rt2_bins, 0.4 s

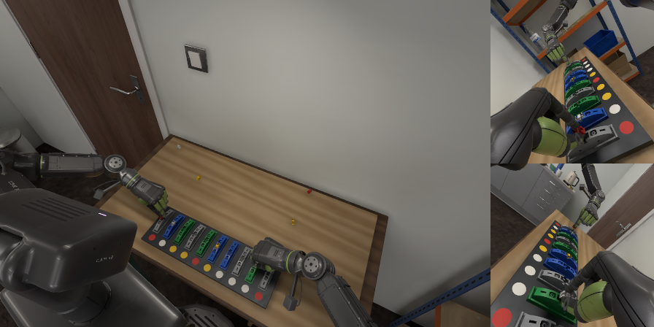R 346 -113 79, -1 33 -94, -10 94 33, 0, tips 15 35 125, 17 54 126, 7 45 65, -10 42 58, -22 41 53. L 291 255 80, 2 -32 -95, -18 93 -32, 0, tips 15 -36 125, 17 -55 126, 6 -44 65, -10 -42 58, -22 -41 52. Base. Camera 78 -280 883, 53 40 -74, 59 -80 -1

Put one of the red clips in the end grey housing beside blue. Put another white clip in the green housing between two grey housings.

0 128 129 125 132 132 121 254 129 127 128 128 128 128 128 128 128 128 128 128 128 128 128 129 128 125 124 127 141 255 128 128 128 128 128 128 128 128 128 128 128 128 128 128 128 128 128 128
